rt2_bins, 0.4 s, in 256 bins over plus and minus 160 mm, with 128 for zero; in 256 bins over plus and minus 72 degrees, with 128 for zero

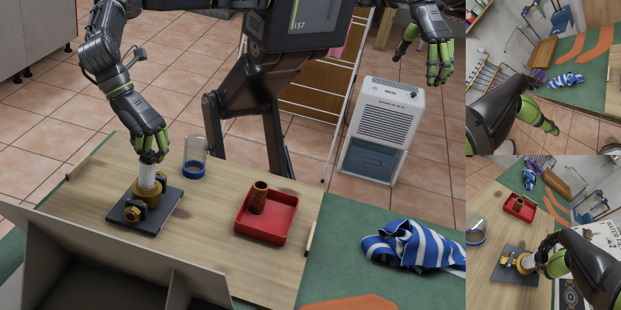R 396 -580 167, 1 2 -100, 82 57 2, 25, tips 15 28 124, 24 68 125, 7 69 125, -10 41 61, -21 40 55. L 505 -11 364, 0 0 -100, -100 0 0, 96, tips 15 12 123, 21 -106 124, 4 -106 125, -13 -107 122, -28 -104 102. Base. Camera 1204 -847 777, -71 41 -57, 42 90 12

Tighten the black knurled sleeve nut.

0 128 129 128 129 129 63 228 128 129 128 128 128 128 128 128 128 128 128 126 128 129 126 128 128 128 128 128 128 0 128 128 128 128 128 128 128 128 128 128 128 128 128 128 128 128 128 128
